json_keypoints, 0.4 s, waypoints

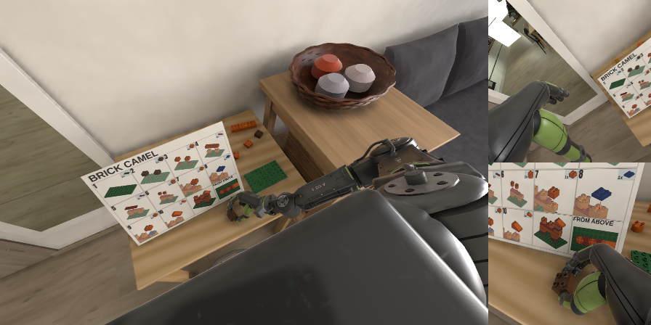R 296 -92 720, -6 63 -78, 99 11 1, 26, tips 15 25 124, 25 66 125, 7 67 125, -10 42 56, -22 41 51. L 266 333 1215, 0 0 -100, -100 0 0, 96, tips 15 12 123, 21 -106 124, 4 -106 125, -13 -107 122, -28 -104 102. Base. Head -26 58. Camera 83 -29 1425, 48 -23 -85, -44 -90 0
{"right": {"points": [303.4, -167.8, 813.4, 273.0, -94.8, 720.2, 319.1, -89.8, 720.6], "thumb": [14.8, 25.1, 124.1], "index": [24.5, 66.0, 125.5], "middle": [6.6, 67.1, 124.6], "ring": [-10.2, 42.1, 56.0], "little": [-21.8, 41.4, 50.7]}, "left": {"points": [266.2, 333.2, 1335.0, 208.1, 333.0, 1215.0, 324.1, 333.0, 1214.9], "thumb": [15.0, 12.0, 123.1], "index": [21.1, -105.6, 124.2], "middle": [4.0, -106.2, 125.3], "ring": [-12.6, -106.9, 121.5], "little": [-28.2, -104.4, 102.2]}, "base": [0.0, 0.0, 0.000], "head": [-0.452, 1.009]}

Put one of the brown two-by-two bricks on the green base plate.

{"right": {"points": [303.2, -166.0, 813.1, 266.9, -95.2, 718.6, 325.3, -88.8, 719.2], "thumb": [14.9, 17.0, 124.3], "index": [24.6, 75.3, 125.7], "middle": [6.7, 75.2, 125.0], "ring": [-10.0, 41.5, 56.2], "little": [-21.1, 40.6, 51.1]}, "left": {"points": [265.9, 333.0, 1335.1, 207.9, 332.9, 1215.1, 323.9, 332.9, 1215.1]}, "base": [0.0, 0.1, 0.000]}
